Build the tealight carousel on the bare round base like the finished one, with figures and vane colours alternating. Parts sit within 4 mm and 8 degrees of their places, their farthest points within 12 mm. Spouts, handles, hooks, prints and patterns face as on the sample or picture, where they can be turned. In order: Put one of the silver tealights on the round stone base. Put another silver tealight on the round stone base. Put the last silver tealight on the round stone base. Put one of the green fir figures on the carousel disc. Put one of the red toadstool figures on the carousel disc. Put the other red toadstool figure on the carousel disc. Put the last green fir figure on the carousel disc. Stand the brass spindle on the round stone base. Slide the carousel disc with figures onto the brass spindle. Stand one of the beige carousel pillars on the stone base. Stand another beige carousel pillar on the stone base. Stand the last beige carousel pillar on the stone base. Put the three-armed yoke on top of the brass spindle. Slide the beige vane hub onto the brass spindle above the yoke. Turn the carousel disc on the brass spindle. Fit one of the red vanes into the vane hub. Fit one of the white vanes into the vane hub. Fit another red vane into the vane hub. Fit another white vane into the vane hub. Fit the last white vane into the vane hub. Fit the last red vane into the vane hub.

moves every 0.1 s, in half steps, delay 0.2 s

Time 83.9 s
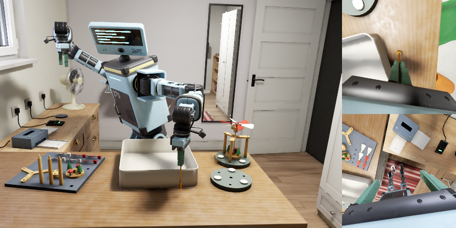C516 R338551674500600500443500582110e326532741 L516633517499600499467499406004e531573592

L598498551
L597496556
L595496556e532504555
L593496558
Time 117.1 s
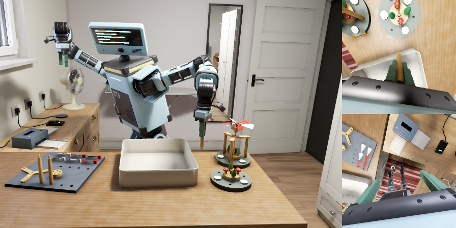C516 R338551675500600500443500582110e326532741 L543616559498600498459498409014e545540634

L626494490500486500500
L621506488500488498500
L615522487500488498500
L597554487502490498500
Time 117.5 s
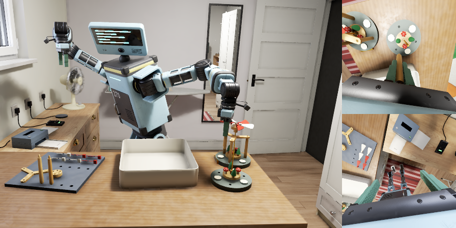C516 R338551674500600500443500582110e326532741 L571614558498600498468498405014e547546632

L577586487500492498500
L545604491
L519604494
L504584496
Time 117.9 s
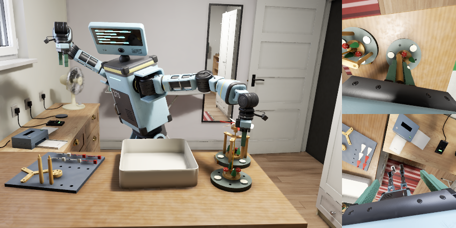C516 R338551674500600500443500582110e326532741 L590628556498600498475498403014e548560621

L500558498
L500530498
L498510498
hold
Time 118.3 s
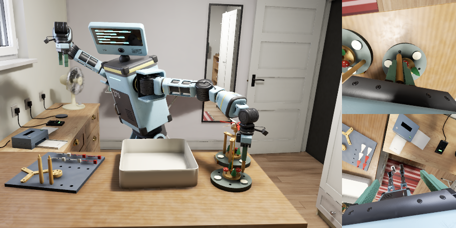C516 R338551674500600500443500582110e326532741 L592645556499600498475498403014e547571617

hold
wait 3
L502502500
L506504499502500500500
L508506499
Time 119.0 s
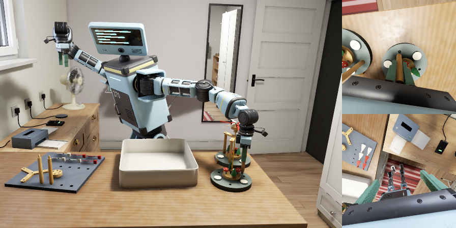C516 R338551674500600500443500582110e326532741 L591645556499600498475498403014e547572617

L508506497
L508506497
L506506497
L504508500
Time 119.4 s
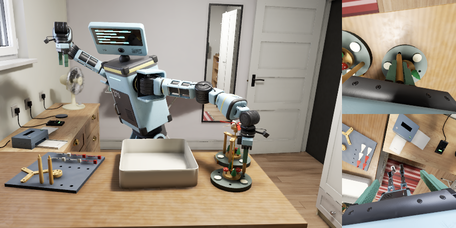C516 R338551674500600500443500582110e326532741 L593647555499600499474498403014e546574615

L502510500
L502510500
L500510500
L500510500
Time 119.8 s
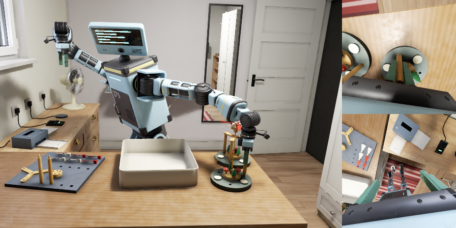C516 R338551674500600500443500582110e326532741 L594648555499600499474498403014e546576613

L500512500
L500512500
L502514500
L502516500
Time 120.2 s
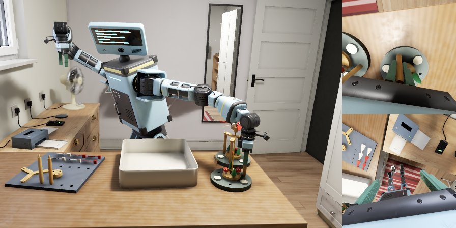C516 R337551675500600500443500582110e326532741 L594650555499600498474498403014e545577613

L502516500
L502516500
L502516500
L502516500
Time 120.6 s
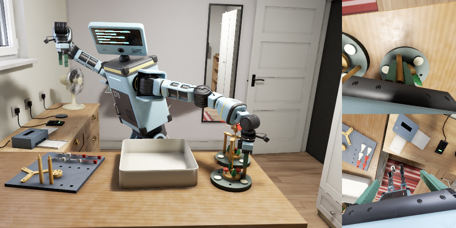C516 R337551675500600500443500582110e326532741 L594652555499600499475498403014e545579612

L502518500
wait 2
L502508500
L502502500
L502500500
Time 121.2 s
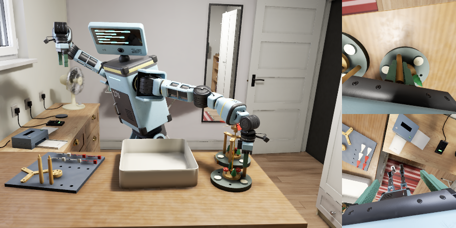C516 R337551675500600500443500582110e326532741 L594652555499600498475498403014e544579611

L500500500500500498515
hold
hold
L502500500
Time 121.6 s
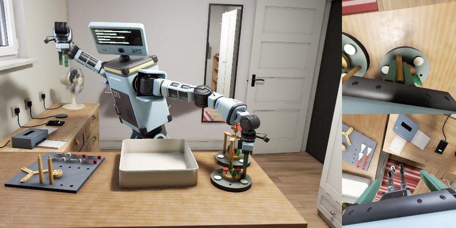C516 R338551674500600500443500582110e326532741 L594652555499600499474499403020e545579612

L502496500
L500484500e502484500
L500468502e505472506
L500448502e507464509
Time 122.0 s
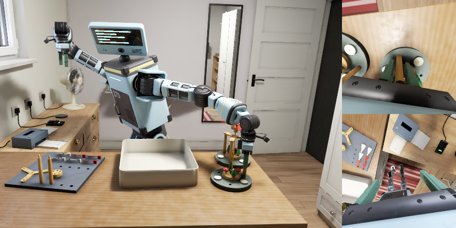C516 R338551674500600500443500582110e326532741 L594652555499600499475499403029e545578612

L498436500e507460509
L498436500e505462508
L498440500e503464506
L492432499500498502500
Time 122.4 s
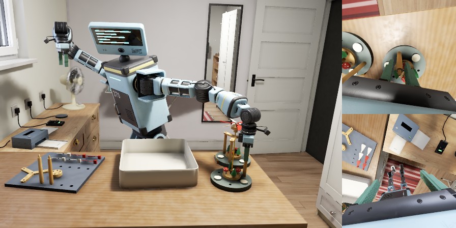C516 R338551674500600500443500582110e326532741 L594641555499600499474499403029e546571614

L479424496
L449426494500494500500
L420436491500492500503
L398454487500490500500
